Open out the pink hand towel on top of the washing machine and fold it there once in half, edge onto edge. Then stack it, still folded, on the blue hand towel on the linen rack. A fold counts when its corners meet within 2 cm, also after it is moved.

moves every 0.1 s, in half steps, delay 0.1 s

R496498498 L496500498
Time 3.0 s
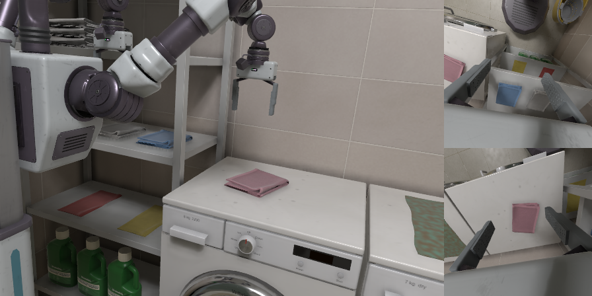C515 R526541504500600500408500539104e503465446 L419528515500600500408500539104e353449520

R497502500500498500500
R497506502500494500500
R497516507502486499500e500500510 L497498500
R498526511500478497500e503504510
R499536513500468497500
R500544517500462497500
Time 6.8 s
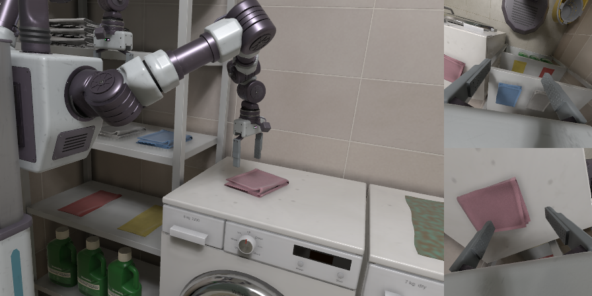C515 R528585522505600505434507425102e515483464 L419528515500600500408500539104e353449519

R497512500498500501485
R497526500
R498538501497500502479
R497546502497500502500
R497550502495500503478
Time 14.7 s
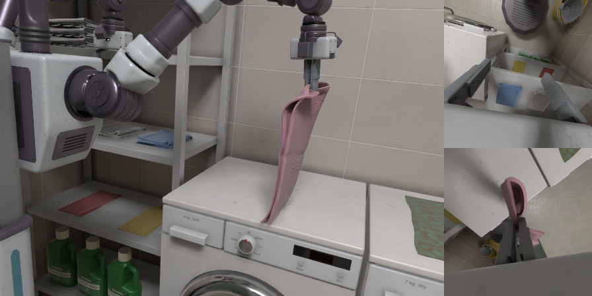C515 R565523476513599500573490433007e499461449 L419528515500600500408500539104e353449520

R597488485487464482500e539552583
R596488486487464482500e540562580
R587488487488466484500e534558562
R573488489490470485500e528548539
R552488490493480490500
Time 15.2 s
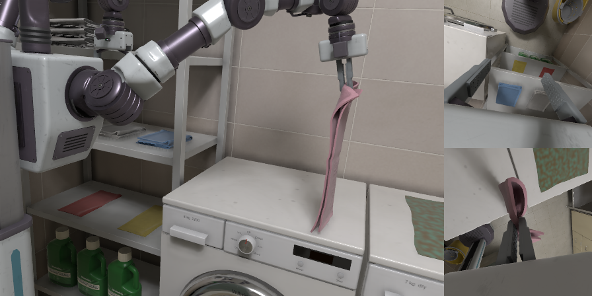C515 R587521473526596495587475457007e507473464 L419528515500600500408500539104e352449520

R533490491497486492500
R514494495
R503498498499496496500
hold
hold
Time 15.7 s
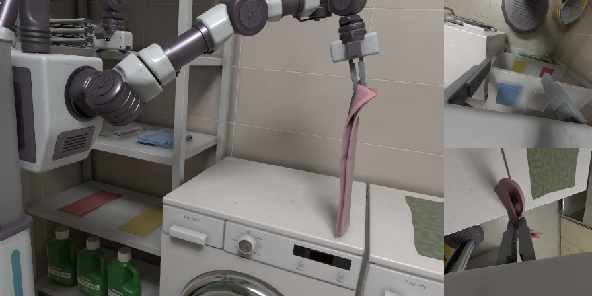C515 R592520472530595495588471463007e509476465 L419528515500600500408500539104e352449520

hold
hold
hold
hold
hold
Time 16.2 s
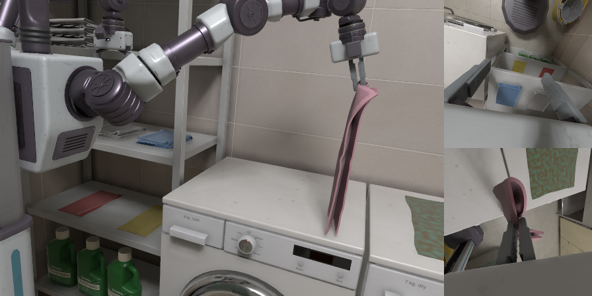C515 R592520472530595495588471463007e509476465 L419528515500600500408500539104e352449520

hold
hold
hold
hold
hold
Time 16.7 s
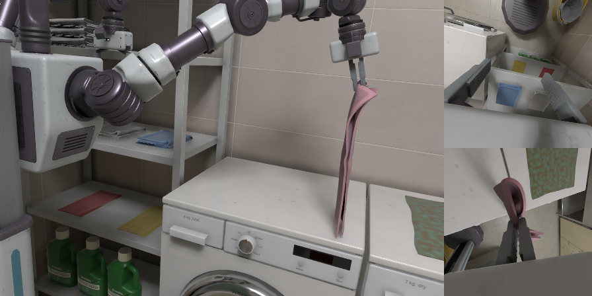C515 R592520472530595495588471463007e509476465 L419528515500600500408500539104e352449520

hold
hold
hold
hold
hold
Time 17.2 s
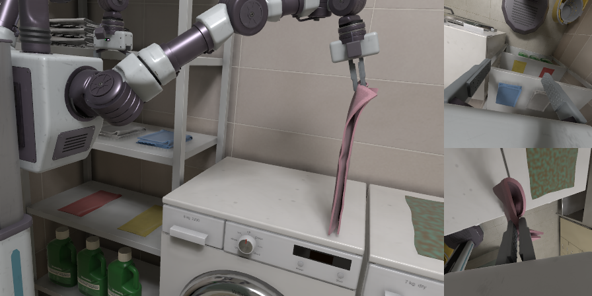C515 R592520472530595495588471463007e509476465 L419528515500600500408500539104e352449520

hold
hold
hold
hold
hold
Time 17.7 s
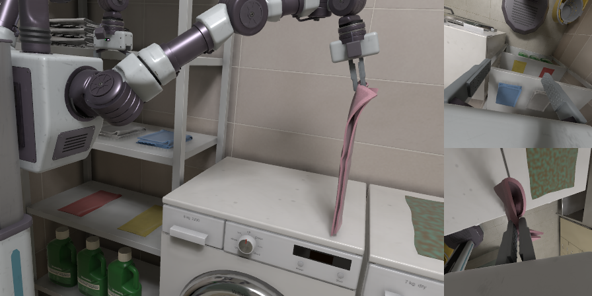C515 R592520472530595495588471463007e509476465 L419528515500600500408500539104e352449520

hold
hold
hold
hold
hold
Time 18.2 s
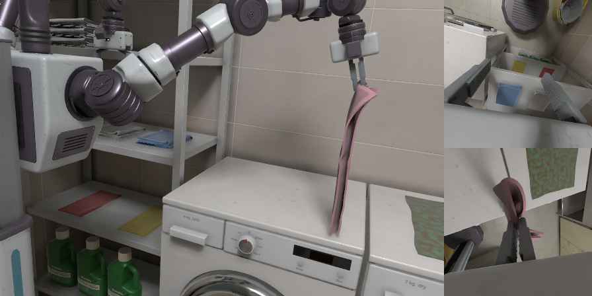C515 R592520472530595495588471463007e509476465 L419528515500600500408500539104e352449520

hold
hold
hold
hold
hold
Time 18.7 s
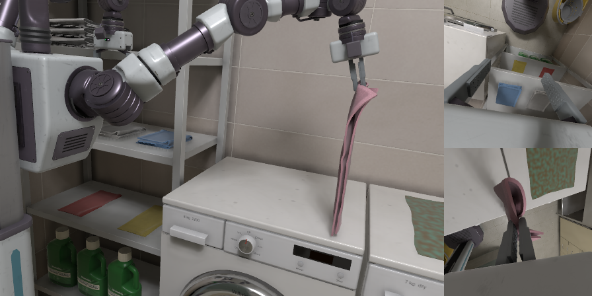C515 R592520472530595495588471463007e509476465 L419528515500600500408500539104e352449520

hold
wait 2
R483496504501500502500
R468494510505500504500
R445494522507498507500e485476489
R424498527510498510500e480466475
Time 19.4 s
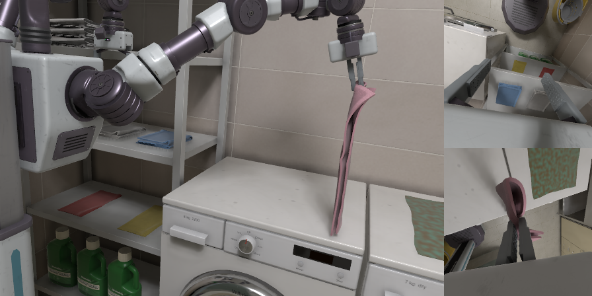C515 R589520474528596497589473462007e507472463 L419528515500600500408500539104e352449520

R403510537510498517500e472454454
R390522542511500522500e469452436
R387540541510500525500e477462433
R390554539511500529500e494484440
R396570537509498533500e514506451
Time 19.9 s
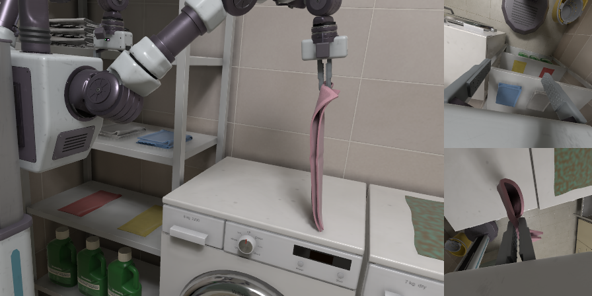C515 R566525483514599505592489461007e501463448 L419528515500600500408500539104e353449519

R402580538509500533500e524518458
R406586537508500531500e533532460
R407586535508500531500e541542461
R410588532506500525500
R413590530502500520500
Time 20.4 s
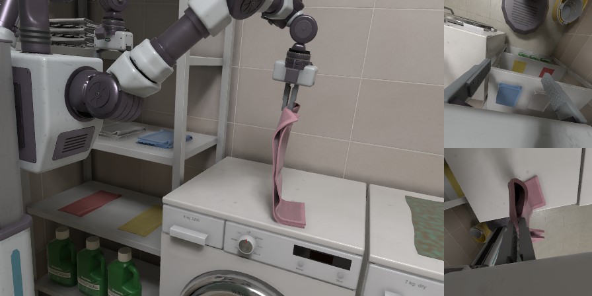C515 R544544492489599511591514462007e508470437 L419528515500600500408500539104e353449520

R416594530
R419594531499500508500
R419594531498500504500
R420592530497498502500
R422592528497498502500
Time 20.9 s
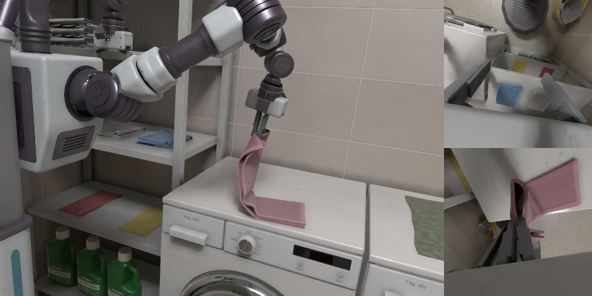C515 R525567500482598510590520462007e517481436 L419528515500600500408500539104e353449520

R424588527
R425582526497500500500
R428572527
R430564525498502497500
R430560525498502494500e503520566
